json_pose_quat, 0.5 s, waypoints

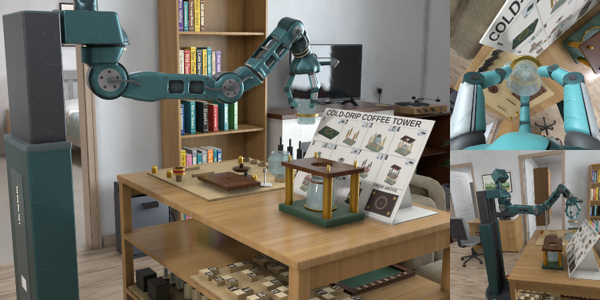R 694 -126 1109, 8 0 -100, -96 -25 -8, 51, tips 0 -34 152, 29 17 152, -30 17 152. Base. Camera -503 -1444 1273, 55 82 -18, 83 -56 -1
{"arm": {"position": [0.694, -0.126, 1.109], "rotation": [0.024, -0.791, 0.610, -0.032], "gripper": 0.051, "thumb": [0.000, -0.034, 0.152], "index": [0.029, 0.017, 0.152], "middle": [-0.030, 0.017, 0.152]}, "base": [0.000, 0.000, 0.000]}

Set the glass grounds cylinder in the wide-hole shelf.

{"arm": {"position": [0.605, -0.290, 1.082], "rotation": [0.017, -0.734, 0.679, -0.030], "gripper": 0.036, "thumb": [0.000, -0.013, 0.144], "index": [0.005, 0.003, 0.140], "middle": [-0.005, 0.001, 0.140]}}
